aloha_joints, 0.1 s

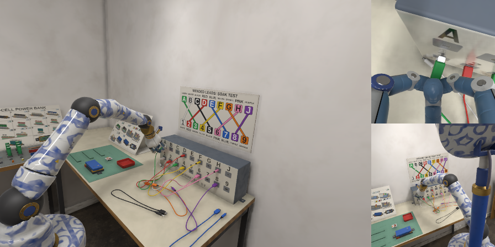R joints -15 35 0 79 3 34 116, 706 175 109, 51 16 -84, -15 -95 -27, 9, tips 0 -8 132, 4 7 131, 19 -11 104. Torso joints 426. Base. Camera 30 -677 561, 70 67 -24, 70 -71 6
[-0.259, 0.617, -0.004, 1.372, 0.045, 0.588, 2.027, 0.07, 0.000, -0.008, 0.132, 0.004, 0.007, 0.131, 0.019, -0.011, 0.104, 0.426, 0.000, 0.000, 0.000]

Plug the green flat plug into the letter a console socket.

[-0.255, 0.634, -0.003, 1.348, 0.046, 0.594, 2.023, 0.00, 0.000, -0.001, 0.126, -0.003, -0.003, 0.124, 0.019, -0.011, 0.104, 0.426, 0.000, 0.000, 0.000]
